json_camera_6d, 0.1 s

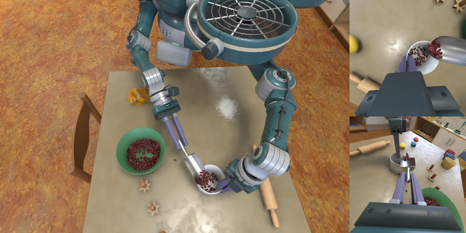R 20 87 589, 40 92 -4, -83 34 -44, 14. L 145 222 577, -26 57 78, -74 -64 22, 4. Camera 1249, 0 -50 -86
{"right": {"position": [0.020, 0.087, 0.589], "rotation": [0.392, -0.208, -0.896, -0.829, 0.343, -0.442], "gripper": 0.014}, "left": {"position": [0.145, 0.222, 0.577], "rotation": [-0.624, 0.513, -0.590, -0.736, -0.640, 0.222], "gripper": 0.004}}

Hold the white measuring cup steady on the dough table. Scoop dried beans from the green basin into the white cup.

{"right": {"position": [0.022, 0.084, 0.583], "rotation": [0.540, -0.213, -0.814, -0.767, 0.274, -0.580], "gripper": 0.000}, "left": {"position": [0.145, 0.222, 0.577], "rotation": [-0.624, 0.513, -0.590, -0.736, -0.640, 0.221], "gripper": 0.000}}
